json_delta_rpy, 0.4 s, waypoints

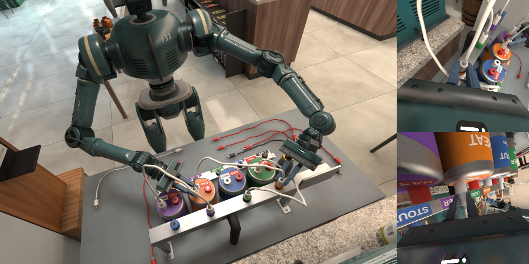R 562 -14 198, 61 69 -39, -75 67 1, 16. L 661 262 266, 35 -72 -59, -90 -43 0, 16. Base. Camera 868 -20 868, -63 12 -76, 30 95 -10

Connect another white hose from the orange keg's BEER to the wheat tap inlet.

{"right": {"position": {"x": -0.1, "y": 1.1, "z": 3.0}, "grip": 0.00}, "left": {"position": {"x": -0.2, "y": 0.0, "z": 3.0}, "rotation": {"roll": 0.5, "pitch": -0.5, "yaw": 0.0}, "grip": 0.00}, "base": {"forward": 0.1, "left": -0.1, "turn_left": 0.0}}
